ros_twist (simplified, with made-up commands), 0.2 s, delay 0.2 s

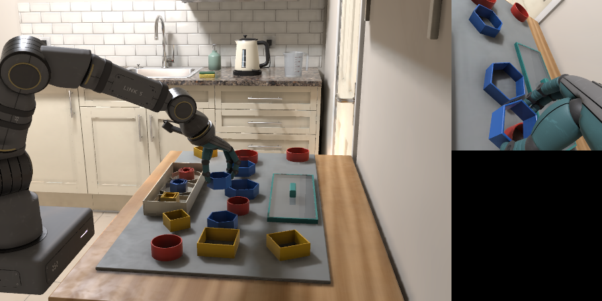R 503 173 89, 1 0 -100, 75 66 1, 47, tips 13 9 104, 18 68 105, 4 69 105. Base. Camera 668 -943 487, -13 95 -28, 99 13 -1

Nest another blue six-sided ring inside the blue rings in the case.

twist: {linear: {x: -0.165, y: 0.110, z: -0.008}, angular: {x: -0.01, y: 0.01, z: 0.41}}
gripper: {position: 0.032}
thumb: {thumb_x: 0.000, thumb_y: 0.000, thumb_z: 0.000}
index: {index_x: 0.000, index_y: 0.000, index_z: 0.000}
middle: {middle_x: 0.000, middle_y: 0.000, middle_z: 0.000}
cmd_vel: {linear: {x: 0.000, y: 0.000}, angular: {z: 0.00}}
